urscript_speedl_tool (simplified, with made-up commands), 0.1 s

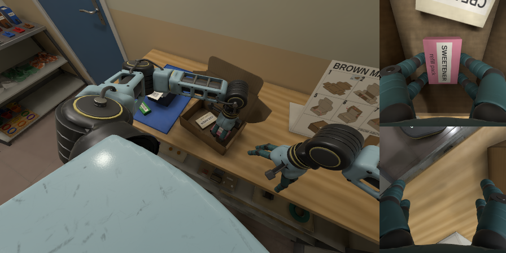R 255 469 140, -7 99 12, -49 -13 86, 112, tips 18 -66 131, 19 66 131, -19 66 131, -19 -66 131. L 140 534 311, 0 100 -1, 66 1 76, 44, tips 19 30 131, 19 -31 131, -19 -30 131, -19 31 131. Base. Head 47 57. Camera 1428, 0 84 54, 100 0 0

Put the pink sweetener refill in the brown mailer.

right: speedl(in_tool([0.000, 0.000, 0.000, 0.00, 0.00, 0.00]), a=5)
right: rq_move(1)
right: set_thumb([0.000, 0.000, 0.000])
right: set_index([0.000, 0.000, 0.000])
right: set_middle([0.000, 0.000, 0.000])
right: set_ring([0.000, 0.000, 0.000])
left: speedl(in_tool([-0.002, 0.009, 0.044, 0.00, 0.00, 0.00]), a=5)
left: rq_move(187)
left: set_thumb([0.000, 0.020, 0.005])
left: set_index([0.000, -0.036, 0.007])
left: set_middle([0.000, -0.036, 0.008])
left: set_ring([0.000, 0.040, 0.006])
set_base([0.000, 0.000, 0.00])
set_head([0.00, 0.00])
